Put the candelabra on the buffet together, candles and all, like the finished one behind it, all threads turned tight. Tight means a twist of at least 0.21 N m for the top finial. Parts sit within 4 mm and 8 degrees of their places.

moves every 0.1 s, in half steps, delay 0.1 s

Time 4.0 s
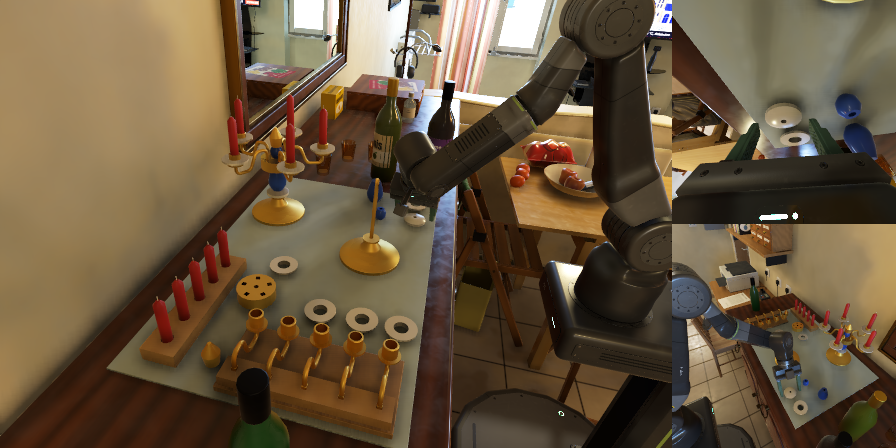C533 R556634471520587546409500541070e603516425

R502512500
hold
hold
R502498500500500500480
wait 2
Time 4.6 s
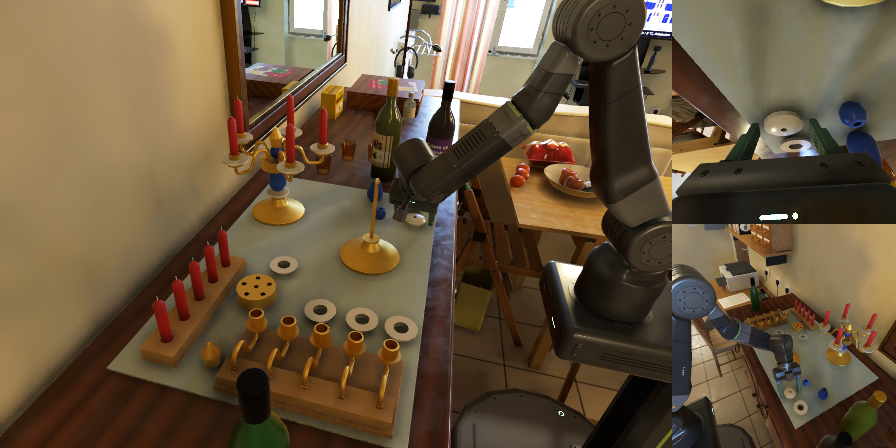C533 R556638471520586546409500541070e601518425

hold
hold
hold
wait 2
R502486498
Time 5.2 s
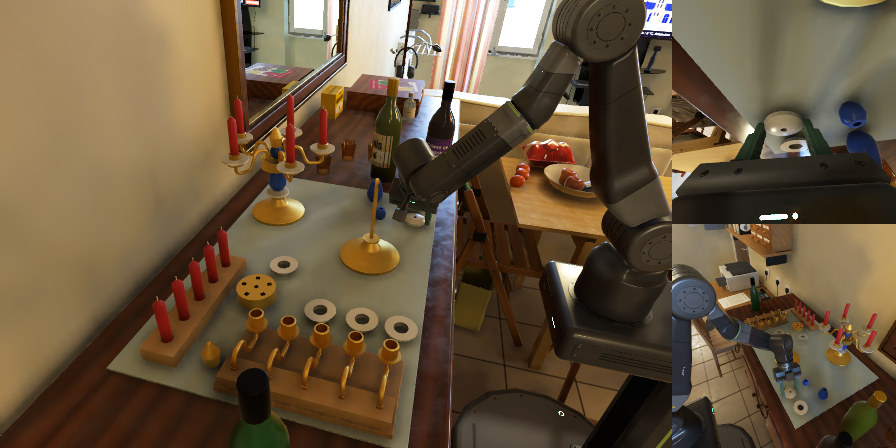C533 R556638471520586546409500541053e601518425

R499472494
R489452484
R478436469500498500500
R469422453500494500500
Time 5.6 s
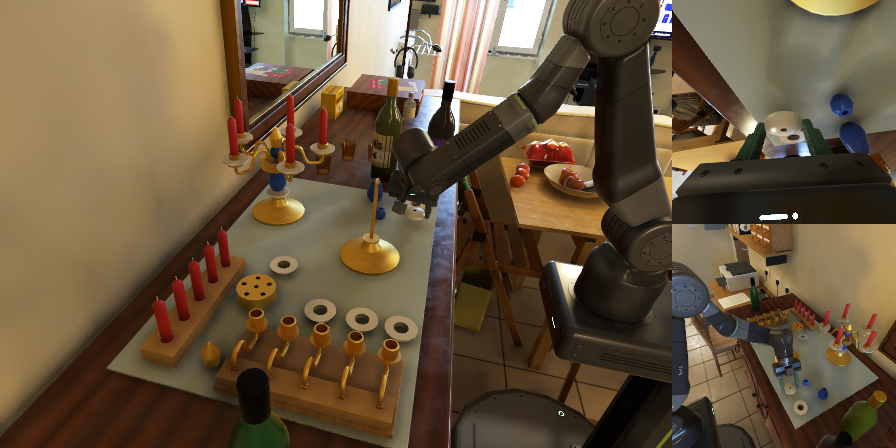C533 R554630469520587546408500540053e604516424

R462410444500494500500
R459404440500494500500
R459404440500494500500
R459404440500494500500
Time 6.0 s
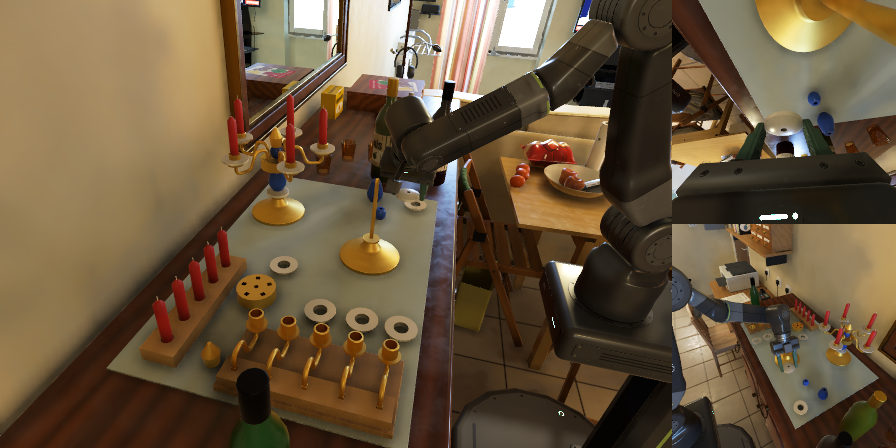C533 R545611456518587547407500536053e611512418

R459402440500494500500
R459404440500496500500
R461410442500496500500
R462428444500494500500
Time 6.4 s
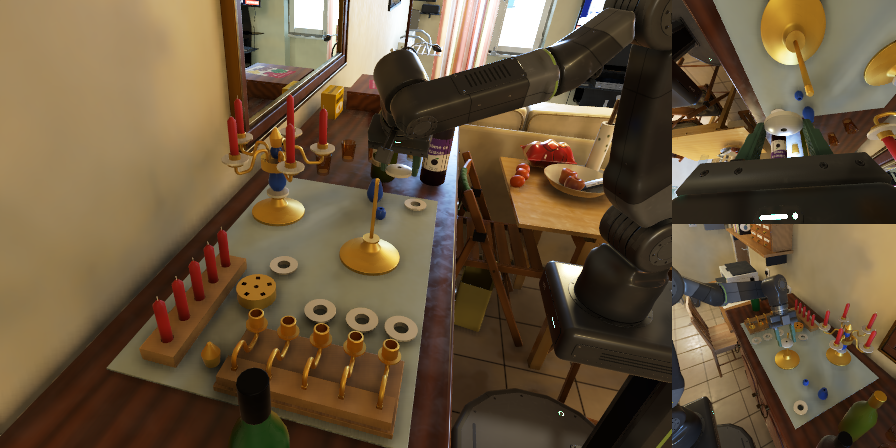C533 R536590443516587547405500532053e614511414

R462450446500494500500
R462480446500494500500
R465504449
R472520458500496500500
